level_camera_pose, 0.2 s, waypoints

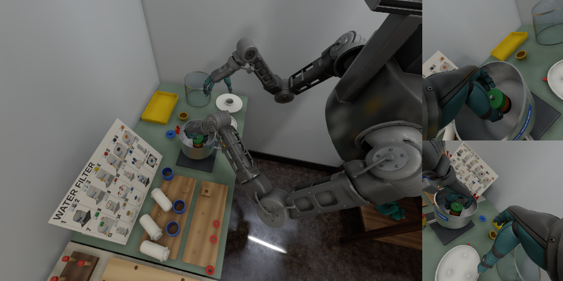R 57 605 691, 0 100 0, -99 0 -16, 96, tips 15 -12 123, 21 106 124, 4 106 125, -13 107 122. L -39 734 518, 0 100 -1, 89 -1 -46, 59, tips 15 -10 124, 24 -84 126, 6 -84 126, -10 -40 65. Base. Camera 1638, 3 82 57, 100 -3 0
R514651423500600500401500484096t500500500i500500500m500500500r500500500 L490683379500600499589499454059t500500500i500500500m500500500r500500500 B500500500

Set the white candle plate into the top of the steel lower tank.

L490680379500600499589499454058i500499500m500499500r500500501
